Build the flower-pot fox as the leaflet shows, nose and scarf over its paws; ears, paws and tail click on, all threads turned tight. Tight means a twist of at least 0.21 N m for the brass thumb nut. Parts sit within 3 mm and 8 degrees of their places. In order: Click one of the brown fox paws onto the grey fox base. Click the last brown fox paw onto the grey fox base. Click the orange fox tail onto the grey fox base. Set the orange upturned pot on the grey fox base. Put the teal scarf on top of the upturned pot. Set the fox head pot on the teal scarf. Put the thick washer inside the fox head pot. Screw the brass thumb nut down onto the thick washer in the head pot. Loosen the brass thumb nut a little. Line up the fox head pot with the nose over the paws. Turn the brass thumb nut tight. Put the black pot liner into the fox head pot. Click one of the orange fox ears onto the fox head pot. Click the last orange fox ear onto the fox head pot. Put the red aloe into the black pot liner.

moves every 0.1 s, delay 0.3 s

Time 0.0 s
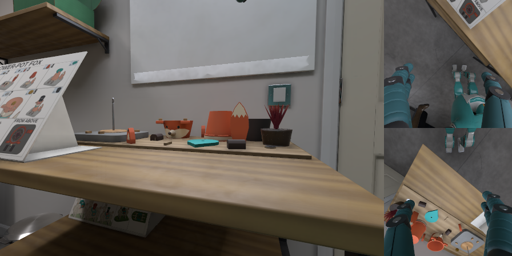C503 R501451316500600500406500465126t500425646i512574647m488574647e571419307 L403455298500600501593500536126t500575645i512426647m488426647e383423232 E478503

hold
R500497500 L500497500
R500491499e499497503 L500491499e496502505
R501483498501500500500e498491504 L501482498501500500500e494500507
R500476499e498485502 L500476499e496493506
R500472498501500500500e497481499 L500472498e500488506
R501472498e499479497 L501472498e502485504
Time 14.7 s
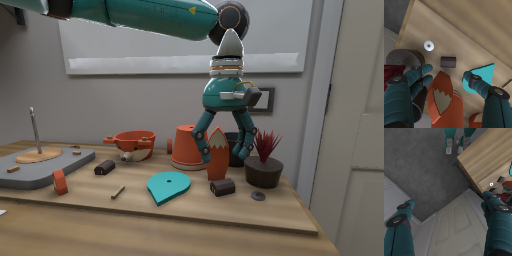C513 R579455255500600500432500573126t500425646i512574647m488574647e589426187 L516532335502600501406502465059t500539646i512463647m488463647e442460336 E546513

L500516500
L501523500500500499500
L501526500
L500524500
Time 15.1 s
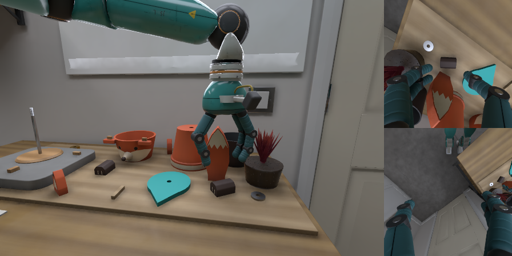C513 R579455255500600500432500573126t500425646i512574647m488574647e589426187 L516535335502600501406502465059t500539646i512463647m488463647e442461336 E546513

L500520499t500496500i500504500m500504500
L500515500t500495500i500505500m500505500
L500510500t500499500i500501500m500501500
Lt500492499i500506499m500506499
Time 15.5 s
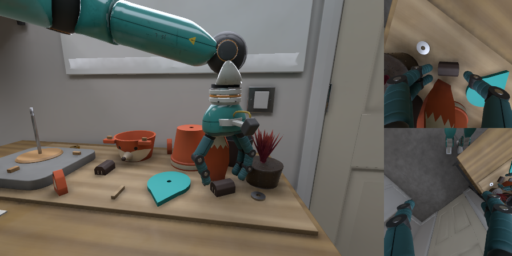C513 R579455255500600500432500573126t500425646i512574647m488574647e589426187 L516546335503600501406503465059t500539646i512463647m488463647e443467337 E546513

Lt500499500i500501500m500501500
L500500500t500492499i500506499m500506499
Lt500497500i500503500m500503500
Lt500495500i500505500m500505500
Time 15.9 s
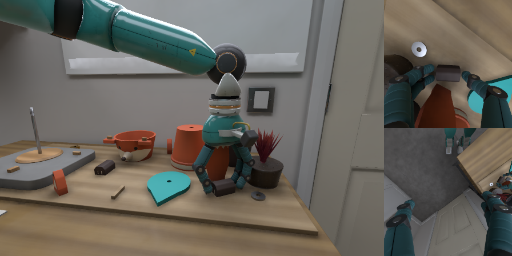C513 R579455255500600500432500573126t500425646i512574647m488574647e589426187 L516549335503600501406503465049t500533645i512467646m488467646e444468337 E546513

Lt500499500i500504500m500504500
Li500501500m500500501
Lt500486496i500510498m500509498
Lt500473490i500519494m500519494
Lt500466485i500526491m500526491
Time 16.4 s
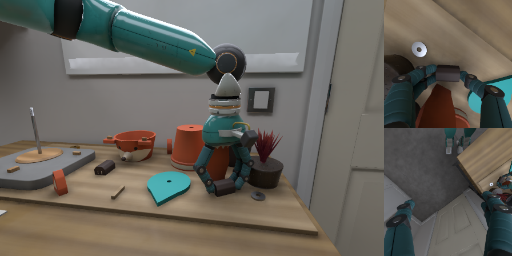C513 R579455255500600500432500573126t500425646i512574647m488574647e589426187 L516549335503600501406503465042t500530645i512471646m488471646e444468337 E546513

Lt500468486
Lt500468486i500527491m500527491
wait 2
L500488500
L500474500
L500460501e495480498
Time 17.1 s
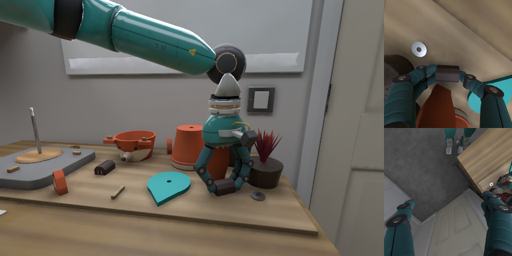C513 R579455255500600500432500573126t500425646i512574647m488574647e589426187 L516549335503600501406503465038t500527644i512472646m488472646e444468337 E546513

L500451500e495477497
L499447500e494477496
L497448501499498500500e493478495
L489459502499492500500
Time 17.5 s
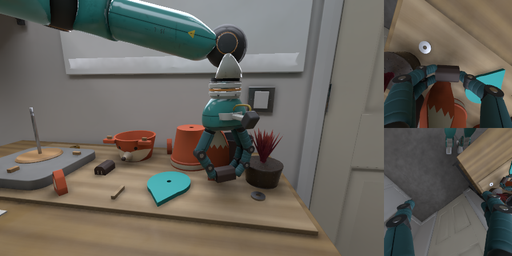C513 R579455255500600500432500573126t500425646i512574647m488574647e589426187 L516538335503600502406503465038t500527644i512472646m488472646e442463336 E546513

L481471502500485500500
L471486503500476501500
L464496504500469501500
L460503504500465501500
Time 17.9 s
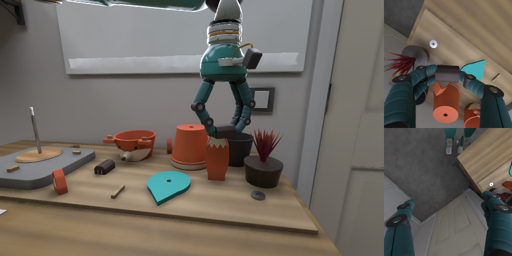C513 R579455255500600500432500573126t500425646i512574647m488574647e589426187 L513516335503600501410503457037t500527644i512472646m488472646e435452334 E546513

L460506504500465500500
L460507504500465500500
L461507504500465501500
L461507504500465501500
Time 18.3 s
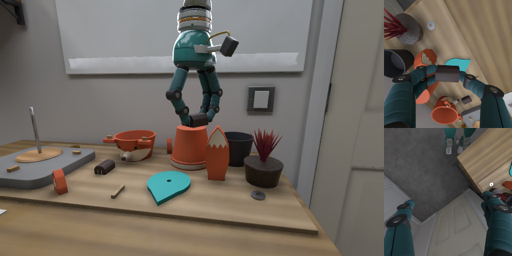C513 R579455255500600500432500573126t500425646i512574647m488574647e590426187 L499514337502600502434503425037t500527644i512472646m488472646e424451331 E546513

L460507504500465501500
L460507504500465500500
L460506504500465500500
L461506504500465501500
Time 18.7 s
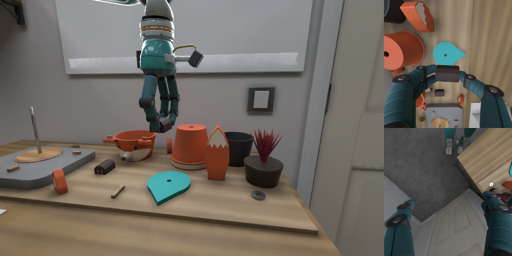C513 R579455255500600500432500573126t500425646i512574647m488574647e590426187 L480517339500600503487503401037t500527644i512472646m488472646e405451323 E546513

L461507504500465501500
L461507504500465500500
L460507503500465500500e476498476
L460506503500465501500e477500476
